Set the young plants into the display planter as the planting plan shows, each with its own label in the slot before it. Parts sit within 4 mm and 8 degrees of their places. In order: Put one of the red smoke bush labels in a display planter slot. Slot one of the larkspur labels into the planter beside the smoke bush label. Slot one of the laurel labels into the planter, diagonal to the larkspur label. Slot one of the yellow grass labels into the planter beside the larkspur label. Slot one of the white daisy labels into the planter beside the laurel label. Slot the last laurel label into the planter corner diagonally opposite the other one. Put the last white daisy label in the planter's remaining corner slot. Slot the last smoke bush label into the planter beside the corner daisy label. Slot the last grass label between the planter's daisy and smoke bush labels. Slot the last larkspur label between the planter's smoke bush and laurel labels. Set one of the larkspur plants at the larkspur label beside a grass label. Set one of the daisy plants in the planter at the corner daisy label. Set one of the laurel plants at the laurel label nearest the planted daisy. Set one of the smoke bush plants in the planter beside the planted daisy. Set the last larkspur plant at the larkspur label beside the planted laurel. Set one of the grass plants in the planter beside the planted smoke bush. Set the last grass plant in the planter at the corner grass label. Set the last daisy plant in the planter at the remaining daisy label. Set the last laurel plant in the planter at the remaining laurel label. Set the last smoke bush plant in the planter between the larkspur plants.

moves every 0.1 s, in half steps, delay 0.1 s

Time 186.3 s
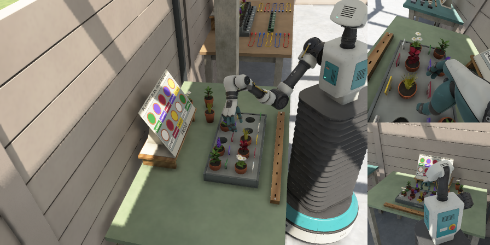C538 R546766580529594481445500416067t515505624i523588625m506588625r490541566l479539559e610765626

R438462596500510500500
R439472599500510500500
R441480599500510500500
R443486600500510500500
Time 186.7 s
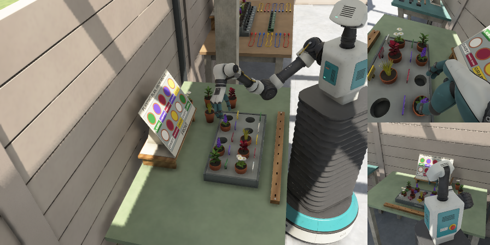C538 R533760600527594480440500420067t515505624i523588625m506588625r490541566l479539559e598758643

R442490602500510500500
R441494604499510502500
R443496604501510503500
R446500603502510501500
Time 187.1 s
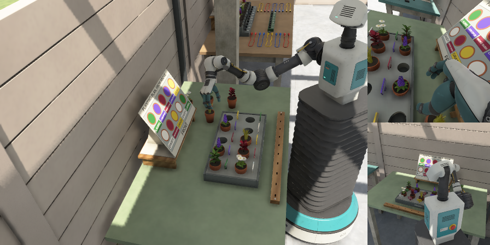C538 R520759621526594477434500425067t515505624i523588625m506588625r490541566l479539559e592751659

R447500600502510501500
R450502592500510500500
R459500576499508502500
R470500559
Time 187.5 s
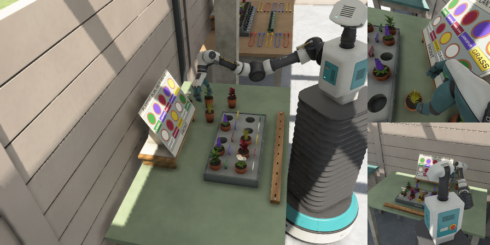C538 R509759641525594476429501429067t515505624i523588625m506588625r490541566l479539559e588741667

R483498536
R496496516502502501500
hold
hold
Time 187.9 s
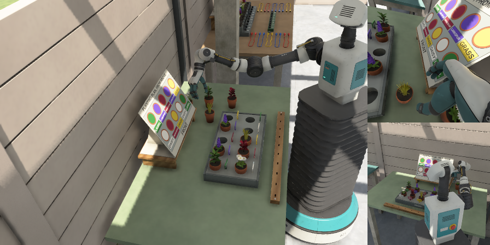C538 R505760648524594475428500430067t515505624i523588625m506588625r490541566l479539559e586734669

R510516491
R517538483
R525562475
R531572471
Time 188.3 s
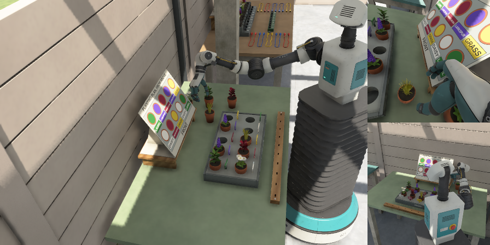C538 R507765646524594476428500431067t515505624i523588625m506588625r490541566l479539559e587738669

R532576469499500502500
R528570472
R524558477
R521546480
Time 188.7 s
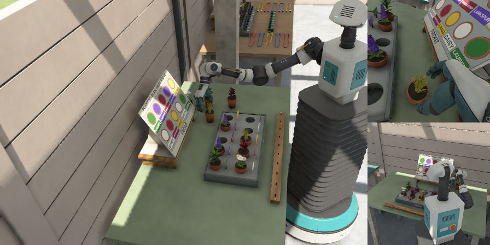C538 R512781640523594476428500431067t515505624i523588625m506588625r490541566l479539559e594751671

R517532485
R513520490t500506500i500494500m500494500
R507510494t500512500i500488500m500488500
Rt500512500m500488500
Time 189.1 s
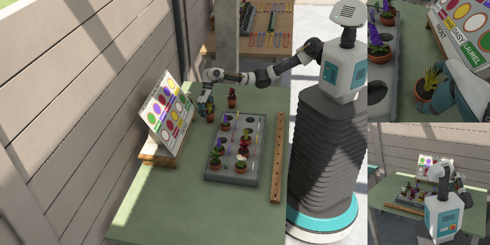C538 R514787638523594476428500431062t515508624i523585626m506585625r490541566l479539559e598756671

R503498499t500499500i500488500m500488500
Rt500502500i500500499m500500499
Rt501509499i500500499m500500499r500500498l500500498
Rt501515499i499500499m500500499r500500497l501500497
